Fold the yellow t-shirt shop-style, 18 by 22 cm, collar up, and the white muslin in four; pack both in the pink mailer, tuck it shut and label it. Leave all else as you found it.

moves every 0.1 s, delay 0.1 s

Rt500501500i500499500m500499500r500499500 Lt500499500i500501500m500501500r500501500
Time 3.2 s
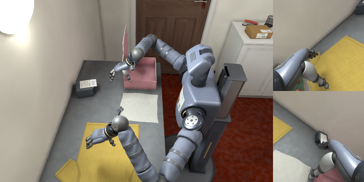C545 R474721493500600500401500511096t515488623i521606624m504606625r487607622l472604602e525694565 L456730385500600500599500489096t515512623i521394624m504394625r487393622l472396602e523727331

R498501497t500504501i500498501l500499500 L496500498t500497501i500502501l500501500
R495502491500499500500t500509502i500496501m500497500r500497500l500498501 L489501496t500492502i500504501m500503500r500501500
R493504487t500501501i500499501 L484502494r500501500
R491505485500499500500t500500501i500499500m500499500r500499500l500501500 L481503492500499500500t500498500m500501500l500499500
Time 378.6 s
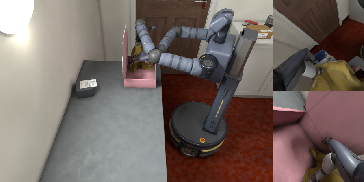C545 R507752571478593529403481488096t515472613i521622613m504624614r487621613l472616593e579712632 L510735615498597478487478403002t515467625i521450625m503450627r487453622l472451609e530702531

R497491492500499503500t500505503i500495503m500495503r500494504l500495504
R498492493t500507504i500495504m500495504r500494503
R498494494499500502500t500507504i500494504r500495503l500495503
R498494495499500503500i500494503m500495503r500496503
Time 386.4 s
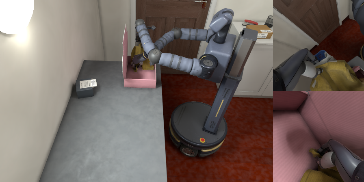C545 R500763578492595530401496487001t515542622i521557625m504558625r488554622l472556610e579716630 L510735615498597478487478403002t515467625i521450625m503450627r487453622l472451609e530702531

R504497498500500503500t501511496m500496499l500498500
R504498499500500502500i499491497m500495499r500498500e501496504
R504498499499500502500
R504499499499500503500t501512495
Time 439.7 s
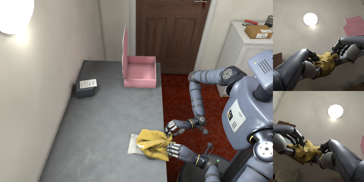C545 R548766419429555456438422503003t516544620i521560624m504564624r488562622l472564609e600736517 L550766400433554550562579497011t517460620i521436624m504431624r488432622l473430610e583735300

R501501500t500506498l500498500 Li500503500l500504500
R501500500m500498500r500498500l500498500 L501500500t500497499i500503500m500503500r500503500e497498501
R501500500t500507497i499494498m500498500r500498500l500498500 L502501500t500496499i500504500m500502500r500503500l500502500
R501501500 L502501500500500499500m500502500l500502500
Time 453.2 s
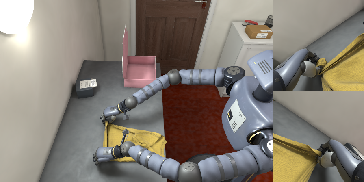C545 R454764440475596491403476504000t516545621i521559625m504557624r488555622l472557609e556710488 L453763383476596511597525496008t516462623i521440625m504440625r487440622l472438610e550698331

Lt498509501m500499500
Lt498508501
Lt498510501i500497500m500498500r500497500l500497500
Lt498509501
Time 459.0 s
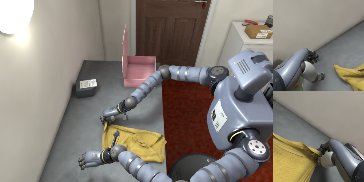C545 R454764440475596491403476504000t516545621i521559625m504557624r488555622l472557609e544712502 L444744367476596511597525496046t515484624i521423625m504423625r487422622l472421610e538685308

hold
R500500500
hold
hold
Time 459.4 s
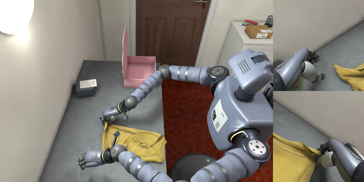C545 R454764440475596491403476504000t516545621i521559625m504557624r488555622l472557609e545712502 L444744367476596511597525496046t515484624i521423625m504423625r487422622l472421610e538685308

hold
L500502503
L499505507t500498500
L498506508t500499500i500501500
L498506508499500499500t500499500r500501500l500501499
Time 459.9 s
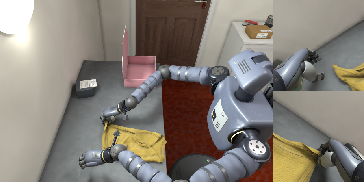C545 R454764440475596491403476504000t516545621i521559625m504557624r488555622l472557609e545712502 L444746369476596511597525496045t515483624i521423625m504423625r487422622l472421610e537685309

L499507508m500501500
L499508509499500499500t500499500m501500500l500501500
L499509508499500499500m500501500
L499509508499500499500m500500501r500501500
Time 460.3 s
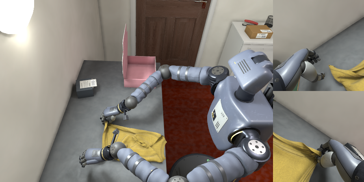C545 R454764440475596491403476504000t516545621i521559625m504557624r488555622l472557609e545712502 L443749373477597510597523496044t515482624i521424625m504423625r487423622l472422609e535687313

L498509508498500499500t500495499i500503500m500501500
L498509508498500498500t500499500i500501500
L499509507498500498500m500501500
L499509507497499497500m500501500l500501500
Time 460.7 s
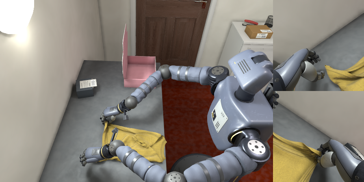C545 R454764440475596491403476504000t516545621i521559625m504557624r488555622l472557609e545712502 L442753376480598508598520495040t515480624i521425625m504424625r487424622l472422609e533689317

L498510507496499496500
L497510506496499496500t500499500r500501500
L498510505497500496500t499500500i500501500m500501500
L499509505498500496500t500499500i500500501m500501500r500503500l500502500e496501514
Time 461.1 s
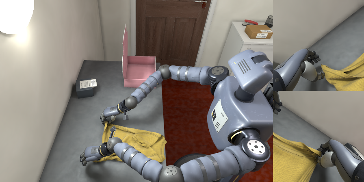C545 R454764440475596491403476504000t516545621i521559625m504557624r488555622l472557609e545712502 L442758379486599502599514496041t515481624i521425625m504425625r487424622l472423609e531691324

L499509503498500495500t500495500i500502500m500501500r500506500l500506500e497500514
L499507502499500495500t500499500i500501500r500502500l500502500
L500504501500500497500m500501500r500499500l500499500
hold
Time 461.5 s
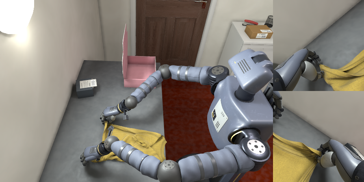C545 R454764440475596491403476504000t516545621i521559625m504557624r488555622l472557609e545712502 L441761380493600500600507495037t515478624i521426626m504426625r487428622l472426609e530691329

L500500500
Li500501500r500502500l500502500
Lt500495499i500503499m500501499r500506500l500506500
Lt500497500i500504500m500503500r500503500l500502500
Lt500497500i500502500m500501500r500503500l500504500
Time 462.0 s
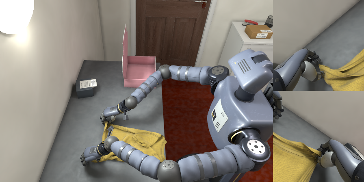C545 R454764440475596491403476504000t516545621i521559625m504557624r488555622l472557609e545712502 L441761380493600500600507495036t515479624i521427625m504427625r487429622l472427610e530692330

Lt501492499i500504500m500502500r500502500
Lt500498500i500501500m500501500
Lt500494499i500504499m500502500r500503500l500503500
Lt500502500i500499500m500499500r500501500l500501500
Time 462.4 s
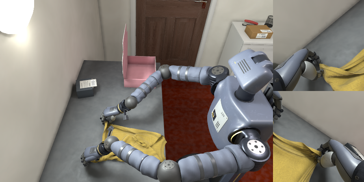C545 R454764440475596491403476504000t516545621i521559625m504557624r488555622l472557609e545712502 L441761380493600500600507495027t516472624i521431625m504429625r487432622l472430610e530692330

Lt500496500i500503500m500501500r500502500l500502500
Lt500501501i500501501m500503501r500501500l500501500
L501500500i500503500m500504500
Lt500501500i500501500m499500500r500501500l500501500
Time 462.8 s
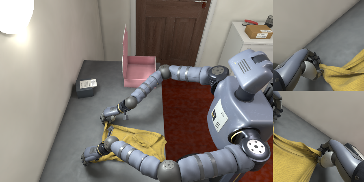C545 R454764440475596491403476504000t516545621i521559625m504557624r488555622l472557609e545712502 L441761380493600500600507495024t515470624i521433625m504430625r487435622l472432610e530692330

Lt500492498i500504499m500501499r500503500l500503500
Lt500498500i500503500m500504500r500502500l500502500
Lt500499500i500501500m500501500r500503500l500503500
Lt500495499i500503500m500502500
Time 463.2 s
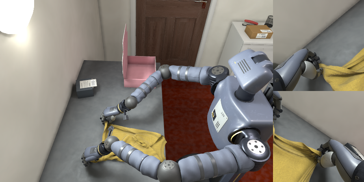C545 R454764440475596491403476504000t516545621i521559625m504557624r488555622l472557609e545712502 L442761380493600500600507495017t515467623i521437625m504433625r487437622l472435610e530692330

Lt501486496i500507498m500504499r500503500l500503500
Lt501484495i500509498
Lt501488496i500507498m500505499r500502500l501502500
Lr500502500l501502500
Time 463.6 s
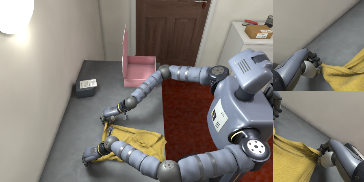C545 R454764440475596491403476504000t516545621i521559625m504557624r488555622l472557609e545712502 L442761380493600500600507495002t516457621i521443624m504437624r487440622l472438610e530692330

Lt501495499i499504499m500503500r500503500l500503500
Lm500502500
L501500499t501495498i500505498m500502499r500502500l500502500
Lt501494498i500506498m500502499r500502500l500502500
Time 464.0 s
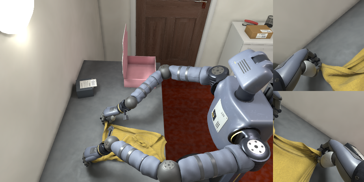C545 R454764440475596491403476504000t516545621i521559625m504557624r488555622l472557609e545712502 L442761380493600500600507495000t516454620i520444624m504441624r487443622l472441610e530692330

Lr500502500
hold
Li500507498m500501500l500501500
Lt501494498r500501500
Lm500501500
L500499500m500501500r500501500l500501500
L501496501500500501500t501493497i499508497r500501500
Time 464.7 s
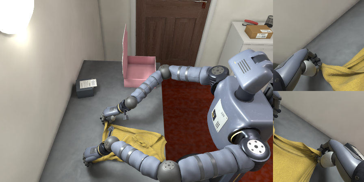C545 R454764440475596491403476504000t516545621i521559625m504557624r488555622l472557609e545712502 L442761380493600500600507495000t516453621i522444624m504444623r487445622l472443610e530692329

L501492501500500502500m500501500l500501500
L501491501500500502500
L500491501500500502500m500501500r500501500l500501500
L500492502500500503500t500507504i500500501m500500502r500504500l500504500
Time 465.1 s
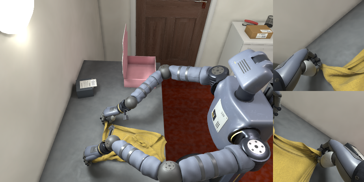C545 R454764440475596491403476504000t516545621i521559625m504557624r488555622l472557609e545712502 L442759380491600500599509496000t515453621i521444624m504444623r487446622l472444610e530690328

L500495501t500505504i500502501m500501502r500503500
Li500503501m500502502l501502500
Lt500500501i500505500m500505500
Rt501509497 Lt500504500i500499500m500499500r500494500l500495500
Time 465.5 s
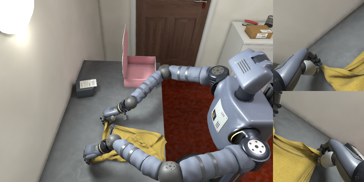C545 R454764440475596491403476504000t516545621i521559625m504557624r488555622l472557609e545712502 L442757380488599500599512496000t515458624i521445626m504445626r487449622l472448610e530689327

Rt501508497i499492498 L500500500l500495500
R500500499t501507497 Lt500505500i500496500m500495500r500494500l500495500
R499500499t500501499i499495498m500501500r500502500l500502500 L499500500t500503500l500496500
Rt500491501i500501499m500505501r500507500l500507500 Lt500503500i500497500m500497500r500497500l500496500
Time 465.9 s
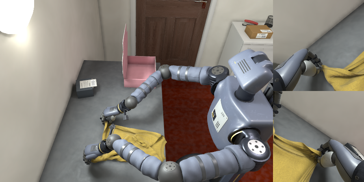C545 R454764439475596491403476504000t516545622i521559625m504557624r488555622l472557609e545712502 L442757380488599500599512496002t515462625i521444626m504444625r487444622l473443610e530689327

Rt499486502i500505500m500506501r500508500 L499500500500500499500
Rt500485503i500506501m500506502r500508500l500508500 Lt500503500i500498500m500498500r500497500l500497500
R500500500t500488502i500507501m500506501r500506500l500507500 L499500501
Ri500506500m500505500r500506500l500507500 L499500501500500499500t500503500i500497500m500497500r500498500l500498500
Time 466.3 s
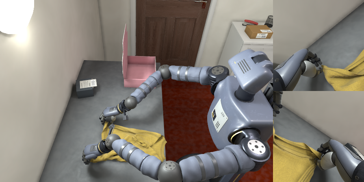C545 R454764439475596491403476504015t515533624i521563625m504563625r488563622l472564609e544712502 L441757380489599500599511496008t515465625i521441626m504441625r487441622l473439610e530689328

R499500500t500494500i500505500m500505500r500505500l500506500 Lm500498500
Rt500495500 L499500500500500499500t500503500i500497500m500497500r500498500l500497500
Rt500492500i500504500m500505500r500504500l500504500 L499501500500500498500
R500500500t500491500i500504500m500505500r500504500l500504500 L499501500500500498500t500503500i500497500m500497500r500497500l500497500
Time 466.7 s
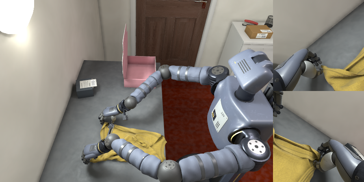C545 R453764439475596491403476504028t515526624i521569625m504569625r488570622l472572609e544712502 L441757381490600500599510495014t515468625i521439626m504439625r487438622l473436610e530690329

R498498502t499492500
R496496504t499492500i500503500m500503500r500503500l500503500 L499501500500500498500t501503500i500497500m500497500r500497500l500497500
R495494504
R495492504t500499500i500502500r500502500l500502500 L499501500500500498500t500503500i500497500m500497500r500497500l500497500
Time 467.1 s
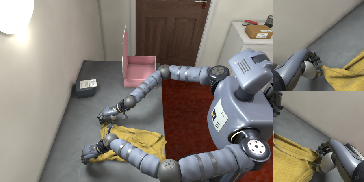C545 R453763440475596491403476504042t515517624i521573625m504574625r488574622l472576609e544711502 L441757380493600500600507495020t515471625i521435626m504435625r487435622l473433610e530690330

R495492505t500502500 L499501500500500498500
R496492506t500503500 L500501500500500498500t500503500i500497500m500497500r500497500l500497500
R496491506 L500502500500500498500t500502500
R496490505 L499503500500500497500t500503500i500497500m500497500r500497500l500497500
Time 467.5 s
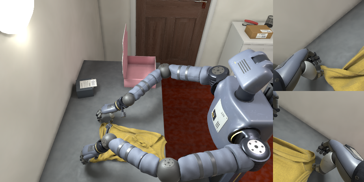C545 R450760442475596491403476504043t515517624i521575625m504575625r488576622l472578609e544709502 L440758381496600500600504495027t515474625i521432626m504432625r487432622l472430610e529691332

R497491505500500499500 L499504500500500496500
R498491505 L499505501499500496500t500503500i500497500m500497500r500497500l500497500
R498491505500500499500 L499506501499500497500
R498491505500500499500 L500506501500500497500t500502500r500498500
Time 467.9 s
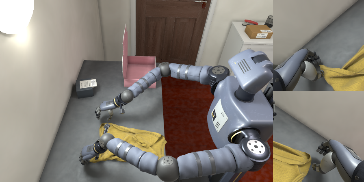C545 R449755445476597491403476504042t515518624i521575625m504575625r488576622l472578609e544707503 L440760381502600500600498495033t515477624i522429626m504429625r487429622l472427610e529692335

R498491505500500499500 L500506501
R499491505500500499500 L500506500500500499500
R500492504500500498500 L500505500
R500493504 L500504500
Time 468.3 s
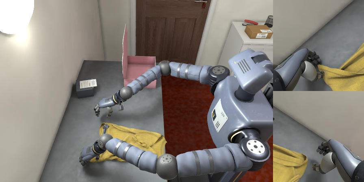C545 R448752447478597491403478504042t515518624i521575625m504575625r488576622l472578609e544705504 L440763381505600500600495495035t515478624i522428626m504428625r487427622l472426610e529695338

R499495502
L500501500
hold
hold
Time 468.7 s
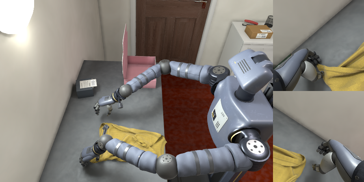C545 R448750448479597491402479504042t515518624i521575625m504575625r488576622l472578609e543704505 L440764381505600500600495495035t515478624i522428626m504428625r487427622l472426610e529695338

hold
R499502498500500499500 Lt501501500
R498504495501500497500
R497505493502501497500t500501500
R497505493502501497500
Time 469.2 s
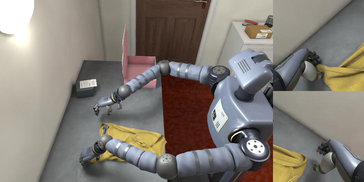C545 R447751446481598492402482504042t515518624i521575625m504575625r488576622l472578609e542704503 L440764381505600500600495495036t515479624i522428626m504428625r487427622l472426610e529695338

R497506494502500496500e493496490
R497506494502500496500r500499500l500499500
R497506494502500496500i500499500
R498507494502500495500
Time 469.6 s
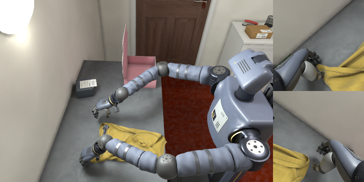C545 R446754444487599495401487504042t515518624i521575625m504575625r488575622l472578609e539703498 L440764381505600500600495495036t515479624i522428626m504428625r487427622l472426610e529695338

R498508495501500495500t500505500i500497500m500498500
R499508495501500495500t500501500i500499500m500499500l500499500
R499508494502500495500t500504500i500498500m500498500
R499508495502500495500t500499500i500501500r500499500 Lt499500500
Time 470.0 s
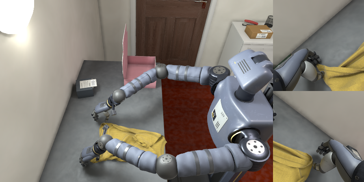C545 R446757442495600497400495504038t515521624i521573625m504574625r488575622l472577609e537703493 L440764381505600500600495495036t515479624i522428626m504428625r487427622l472426610e529695338

R499509495502501494500
R500508496502500495500i500501500
R500508497501500497500m500501500
R500508500
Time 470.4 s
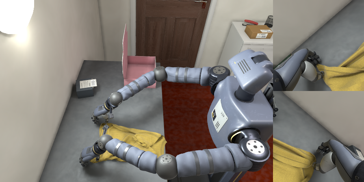C545 R446761440502600500400502504038t515520624i521574625m504573625r488574622l472576609e534703487 L440764381505600500600495495036t515479624i522428626m504428625r487427622l472426610e529695338

R500508500500500499500
R500507500
hold
R500501500
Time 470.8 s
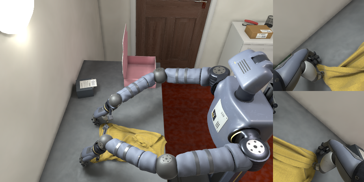C545 R446764440504600500400504504039t515520624i521574625m504574625r488574622l472576609e534705485 L440764381505600500600495495036t515479624i522428626m504428625r487427622l472426610e529695338

Lt501500500
hold
Rr500498500l500497500 Lt501499500i499502500r500503500l500503500
Rt500505500i500497500m500498500r500494500l500494500 Lt500498500i499501500m500501500r500501500l500501500
R500501500t500503500m500497500r500497500l500498500 L500501500t500497500i500502500m500503500r500502500l500502500
Rt500503500i500498500m500499500r500496500l500496500 Lt500495499i500503499m500502499r500506500l500506500
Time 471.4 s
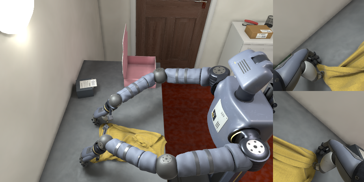C545 R446764440504600500400504504035t515522624i521572625m504573625r488570622l472572609e534705485 L440764381505600500600495495034t515478624i521429626m504428625r487429622l472427610e529695338

Rt501508498i500495499m500497499r500496500l500496500 Lt500497500i500503500m500503500r500503500l500502500
Rt500501500i500499500m500499500 Lt500495499i500504499r500505500l500505499
R501501500t501507499i500496500m500497500l500497500 Lt501490498i500506499m500503500
R501502500t500499500i500501500m500500501l500499500 L500501499t501483496i500509498m500505499r500504500l500504500
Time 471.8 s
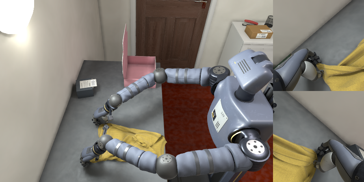C545 R446765440504600500400504504028t515527623i521569625m504570625r488566622l472568609e534705485 L440764381505600500600495495026t515473624i521433625m504432625r487434622l472432609e529696338

R500502500t500507499i500496499m500498499r500499500l500498500 Lt501488497i500506499m500504499l500503500
Rt499496501i500501500m500499500r500503500l500504500 Lt500496500r500504500l500503500
R500502500t499495502 Lt499503502m500501500r500504500l500503500
Rt499493502 L500501500t499505502i500499501l500503500
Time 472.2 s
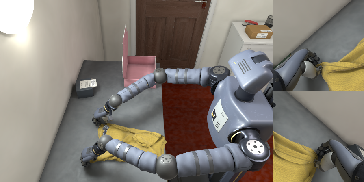C545 R446765440504600500400504504024t515529624i521567625m504569625r488567622l472569610e534705485 L440764381505600500600495495008t516461622i521440624m504436624r487438622l472436609e529696338

Rt500494501 Lt499505501r500503500l500503500
L500501501m500501501
Lt500503501l500502500
L500501500t500503501
hold
